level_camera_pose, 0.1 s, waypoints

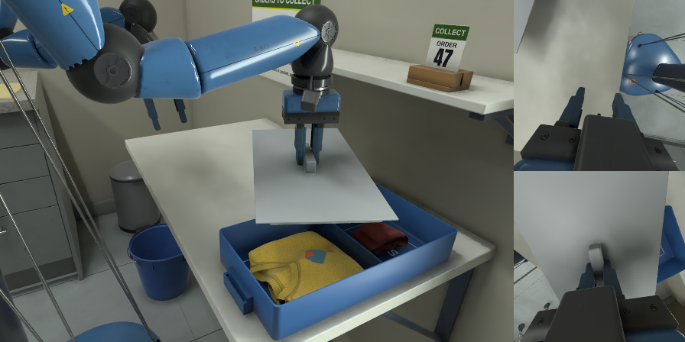R 98 269 615, 2 100 1, 100 -2 2, 18. L -194 253 773, 22 97 -12, -90 16 -39, 50. Base. Camera 1257, 1 44 90, 100 -1 0
R525567404502600501600498502018 L451563443522597488410516461050 B500500500

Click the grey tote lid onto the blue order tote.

R528570399501600501599499487008 B501500500
